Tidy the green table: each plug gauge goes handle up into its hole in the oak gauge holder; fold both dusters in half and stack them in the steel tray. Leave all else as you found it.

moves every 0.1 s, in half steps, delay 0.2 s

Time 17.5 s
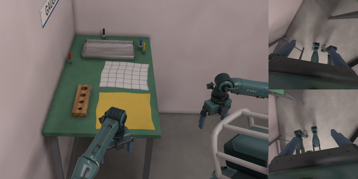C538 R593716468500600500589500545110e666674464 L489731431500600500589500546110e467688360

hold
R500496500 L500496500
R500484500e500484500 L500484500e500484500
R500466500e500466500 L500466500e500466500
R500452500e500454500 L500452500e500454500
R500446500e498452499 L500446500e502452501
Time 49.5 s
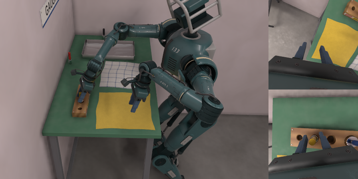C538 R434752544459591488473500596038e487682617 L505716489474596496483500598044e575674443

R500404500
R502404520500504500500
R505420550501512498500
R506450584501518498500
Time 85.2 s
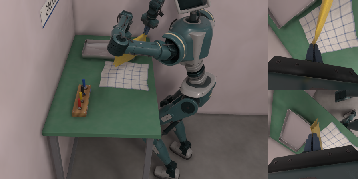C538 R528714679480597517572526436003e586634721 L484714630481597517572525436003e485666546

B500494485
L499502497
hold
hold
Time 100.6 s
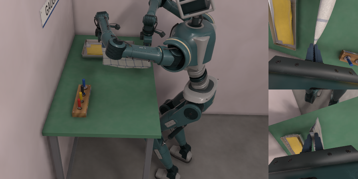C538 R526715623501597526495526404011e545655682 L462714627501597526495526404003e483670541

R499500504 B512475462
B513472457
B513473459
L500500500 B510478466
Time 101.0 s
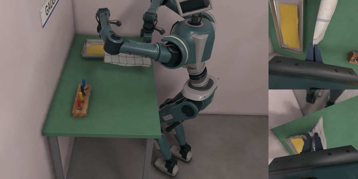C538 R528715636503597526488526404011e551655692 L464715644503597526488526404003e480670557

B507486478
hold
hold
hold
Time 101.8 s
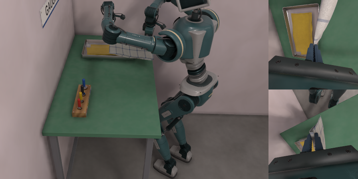C538 R532714653506597525478526406011e561655707 L470715667506597525478526406002e476670579

hold
hold
hold
hold
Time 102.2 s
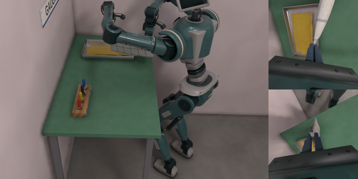C538 R532714653506597525478526406011e561655707 L470715667506597525478526406002e476670580

hold
hold
hold
hold
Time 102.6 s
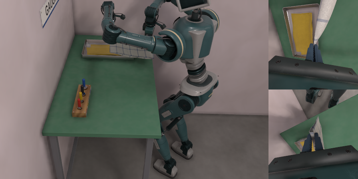C538 R532715653506597525478526406011e561655707 L470715668506597525478526406002e476670580

hold
hold
hold
hold
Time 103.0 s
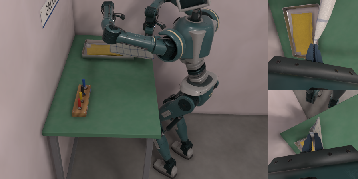C538 R532715653506597525478526406011e561655707 L470715668506597525478526406002e476670580

hold
hold
R487500525506496502500 L486500518506496502500
R472500554511492504500 L472500541511492504500
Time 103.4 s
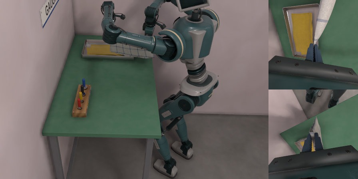C538 R532715653506597525478526406011e561655707 L470715668506597525478526406002e476670580

R457502581517488506500e522474516 L456502563517488506500
R449502597523486507500e527468515 L447502577523484507500
R445500604525484508500 L442500580525482508500
R442500607525482508500 L442500582527484509500
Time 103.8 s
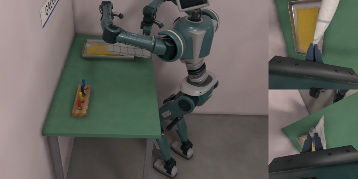C538 R527715663502595533482532407011e563653710 L464715675502595532482532407002e476671584

R441500609525482508500 L439500583527484509500e501510549
R442500605527482509500 L439500583527482509500
R442498605526484511500 L439498583527482509500
R442498605524484510500 L439500583527482509500
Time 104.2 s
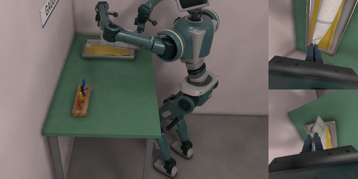C538 R515715685492587548491548413011e567652715 L452715692492587548491548413003e475673593

R442504605525482508500 L439502583527482509500
R444512600525482508500 L443512578525484508500e514524561
R456536578518486508500 L453536560519486506500
R469560549513492506500 L467560537513490504500
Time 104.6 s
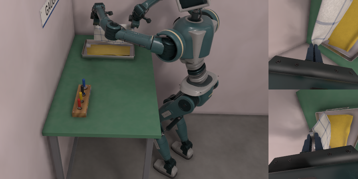C538 R503715708481576562498563422011e570653719 L439715710480576562498563422003e477678606

R482574503505496504500 L482574498
R493576462497498501500 L493574462499498502500
R501572439492498499500 L499570439495498503500
R501568433492500499500 L502566435494500500500e483508444
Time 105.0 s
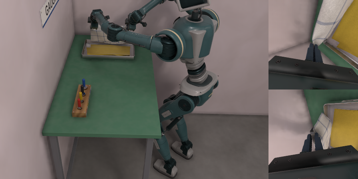C538 R496726719473569568501570429011e568660721 L432726718474569567501570428003e478686613

R501564433492500499500e479524481 L500566435492500499500e488508448
R501562433492500499500e472542476 L500560435492500499500
R502558435492500499500 L502558435492500499500
R502556437492500499500 L500554437492500499500
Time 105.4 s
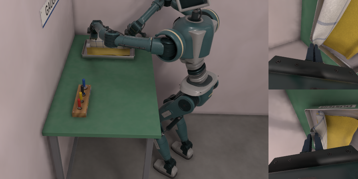C538 R496741706473572564501566425011e561667716 L432741705473572564501566425003e475689601

R501548439491500501500 L499550439492500499500
R500544441491500501500 L500546441492500499500
R500536449494500500500 L502536450494500500500
R501526458496500499512 L500528460494500500511
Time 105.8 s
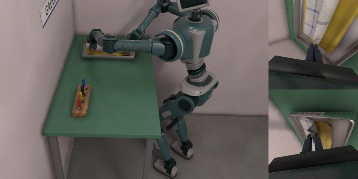C538 R496752692473576559501562421011e555676710 L432752691473576559501562422003e474692591

R501514477 L501516477
R501504492498500499500
L500500500
R501498498 L500496500
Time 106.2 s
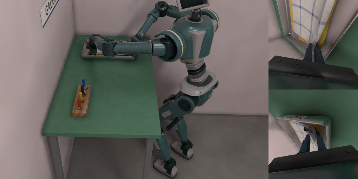C538 R496758684473578557501559420023e552681705 L432758682473578556501559419013e474693585

R505484491 L503482490
R508466484 L508466482
R511446480500500500503 L509448480500500500503e499468470
R510432482 L509432484
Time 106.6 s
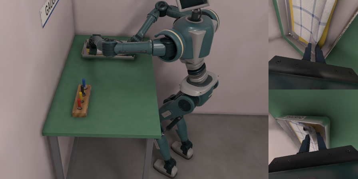C538 R497757683474578556501559419023e552680705 L433757682473578556501559419014e474692584

R514418490 L514418488
R519410494500500500540 L520408492501500498540
R529414495500500500540 L529412495500500500540
R535426495500500500540 L535424495500500500540
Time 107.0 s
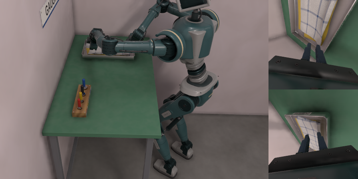C538 R499743679473578556501559419026e554672706 L435743678473578556501559419017e474686577

R532444494500500500540 L533446494500500500540
R525464495502500501538 L523464493500500500540
R513484498 L511484497500502500538e502488492
L504496499
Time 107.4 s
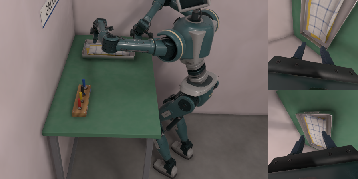C538 R506727678473578556501558419061e558663709 L442727677473578556502559419052e475680573

hold
hold
hold
hold
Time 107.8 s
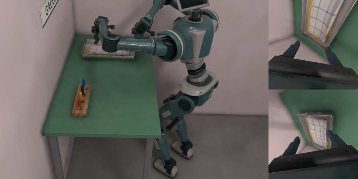C538 R507725677473578556501559419090e559661709 L443725676473578557501559419088e476678572

R493512502491500495492 L497512501491500495492
R485526506482500492481 L494526504482500492479
R477538512475502487500 L493538508475500487500
R475544513469500486481 L492544506469500486479
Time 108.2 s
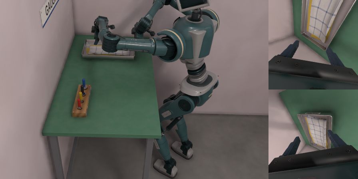C538 R507726677474579555502557418088e559662709 L443726676474580555502557418086e475678573

R473546512467500485500 L492546504467500485500
R473546512467500485485 L492546504467500485483
R472544510467500485500 L490546505467500485500
R472544510467500485486 L490546505467500485484
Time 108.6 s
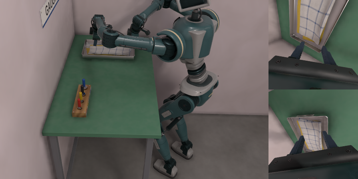C538 R502735680483591537506538408060e560671716 L441735677483592536506538408056e474679586

R473544510467500485500 L492542504467500485500
R475540511468500488493 L493540502468500488491
R480530508476502490500 L495530503476500490500
R485522506484502492500 L497520503484500492500
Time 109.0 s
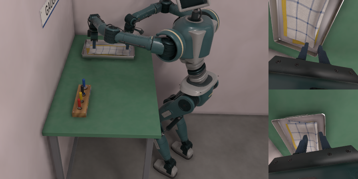C538 R496744682495599513509514401037e560681719 L439744678494599513509513401031e476682604

R494510500490500497500 L497510501
R498504499
L498500499
hold
